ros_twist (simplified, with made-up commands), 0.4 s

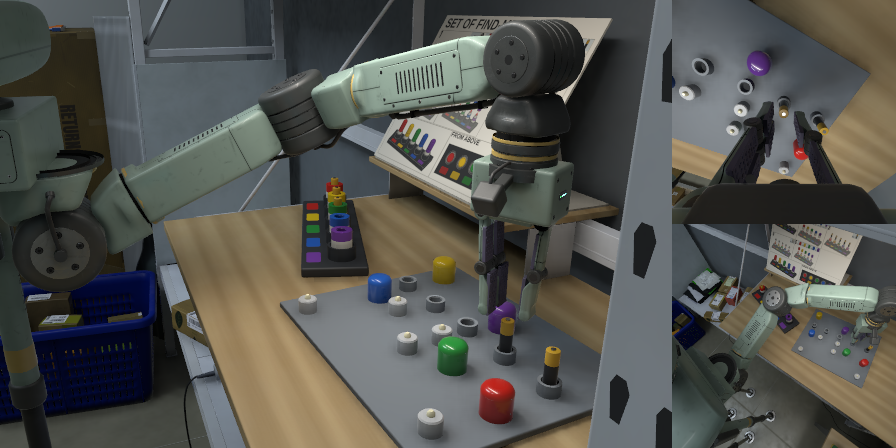R 726 -280 85, 0 0 -100, 63 -78 0, 26. Base. Camera 426 -828 376, 19 92 -33, 98 -20 -1

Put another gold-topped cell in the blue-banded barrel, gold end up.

twist: {linear: {x: 0.001, y: 0.002, z: -0.023}, angular: {x: 0.00, y: 0.00, z: 0.00}}
gripper: {position: 0.026}
cmd_vel: {linear: {x: 0.000, y: 0.000}, angular: {z: 0.000}}
